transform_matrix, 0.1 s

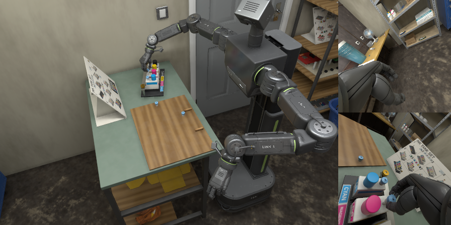R 482 -541 141, 0 1 -100, 87 50 0, 15, tips 13 23 105, 20 50 105, 5 51 106, -9 36 47, -18 35 43. L 471 487 231, 0 0 -100, -82 -57 0, 39, tips 13 -13 105, 20 -65 106, 6 -65 105, -9 -34 56, -18 -33 50. Base. Camera 733 930 1127, -18 -70 -69, -95 31 -7
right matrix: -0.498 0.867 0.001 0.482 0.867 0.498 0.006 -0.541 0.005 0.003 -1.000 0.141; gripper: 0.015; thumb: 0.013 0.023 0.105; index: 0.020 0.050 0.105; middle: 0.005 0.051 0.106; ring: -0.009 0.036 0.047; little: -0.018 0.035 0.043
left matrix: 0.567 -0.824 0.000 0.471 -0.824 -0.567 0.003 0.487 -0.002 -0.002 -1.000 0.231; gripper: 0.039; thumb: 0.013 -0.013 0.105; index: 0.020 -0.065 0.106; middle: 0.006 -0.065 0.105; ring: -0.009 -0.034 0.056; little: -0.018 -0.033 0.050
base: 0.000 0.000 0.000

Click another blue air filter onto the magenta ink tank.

right matrix: -0.498 0.867 0.001 0.483 0.867 0.498 0.006 -0.540 0.005 0.003 -1.000 0.138; gripper: 0.000; thumb: 0.014 0.040 0.099; index: 0.018 0.041 0.103; middle: 0.005 0.042 0.102; ring: -0.009 0.035 0.047; little: -0.018 0.034 0.044
left matrix: 0.567 -0.824 0.000 0.471 -0.824 -0.567 0.002 0.487 -0.002 -0.002 -1.000 0.231; middle: 0.006 -0.066 0.105; ring: -0.009 -0.033 0.056; little: -0.018 -0.033 0.049
